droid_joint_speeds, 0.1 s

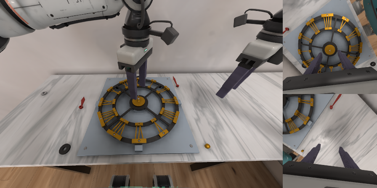R joints 114 63 -89 106 -73 109 15, 405 -320 117, 0 0 -100, 52 -86 0, 77. L joints 112 14 -89 90 -68 96 143, 417 11 105, 0 0 -100, -91 41 0, 65. Torso joints 204. Base. Head 0 46. Camera 151 0 354, 70 0 -72, 0 -100 0

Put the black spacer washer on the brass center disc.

[0.00, 0.00, 0.00, 0.00, 0.00, 0.00, 0.00, 0.40, 0.00, -0.01, 0.00, -0.01, 0.00, 0.00, 0.00, 0.49, 0.000, 0.000, 0.000, 0.00, 0.00, 0.00]
